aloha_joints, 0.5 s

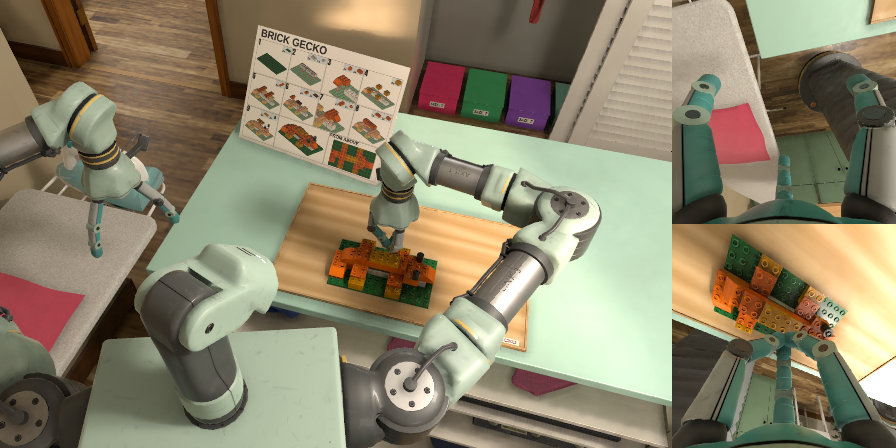R joints 99 54 -99 111 -119 105 -46, 461 -278 115, 0 -1 -100, -35 -94 0, 0, tips 0 -6 146, 5 3 147, -5 3 147. L joints 108 45 -89 109 -116 122 -67, 451 218 235, 0 0 -100, 0 -100 0, 142, tips 0 82 147, 71 -41 147, -71 -41 147. Torso joints 370. Base. Camera -210 -106 970, 65 -6 -76, -7 -100 2
[1.892, 0.788, -1.558, 1.903, -2.016, 2.135, -1.170, 1.00, 0.000, 0.082, 0.147, 0.071, -0.041, 0.147, -0.071, -0.041, 0.147, 1.730, 0.934, -1.725, 1.939, -2.078, 1.832, -0.800, 0.00, 0.000, -0.006, 0.146, 0.005, 0.003, 0.147, -0.005, 0.003, 0.147, 0.370, 0.000, 0.000, 0.000]

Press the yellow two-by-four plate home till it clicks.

[1.891, 0.788, -1.558, 1.903, -2.016, 2.135, -1.170, 1.00, 0.000, 0.082, 0.147, 0.071, -0.041, 0.147, -0.071, -0.041, 0.147, 1.940, 0.909, -1.627, 1.904, -2.020, 2.132, -0.346, 0.76, 0.000, -0.062, 0.147, 0.054, 0.032, 0.147, -0.055, 0.032, 0.147, 0.370, 0.000, 0.000, 0.000]
